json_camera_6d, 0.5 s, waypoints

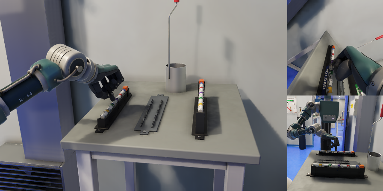R -91 6 867, 42 75 52, 17 -63 76, 0, tips 21 44 81, 17 48 125, 6 44 75, -10 40 66, -22 38 60. Base. Camera 1214, -3 -94 -33
{"arm": {"position": [-0.091, 0.006, 0.867], "rotation": [-0.892, 0.228, 0.390, 0.172, -0.626, 0.760], "gripper": 0.000, "thumb": [0.021, 0.044, 0.081], "index": [0.017, 0.048, 0.125], "middle": [0.006, 0.044, 0.075], "ring": [-0.010, 0.040, 0.066], "little": [-0.022, 0.038, 0.060]}, "base": [0.000, 0.000, 0.000]}

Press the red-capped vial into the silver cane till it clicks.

{"arm": {"position": [-0.082, -0.015, 0.893], "rotation": [-0.894, 0.226, 0.388, 0.177, -0.618, 0.766], "gripper": 0.000, "thumb": [0.021, 0.044, 0.081], "index": [0.016, 0.048, 0.125], "middle": [0.006, 0.043, 0.075], "ring": [-0.010, 0.040, 0.066], "little": [-0.022, 0.038, 0.060]}, "base": [0.000, 0.000, 0.001]}
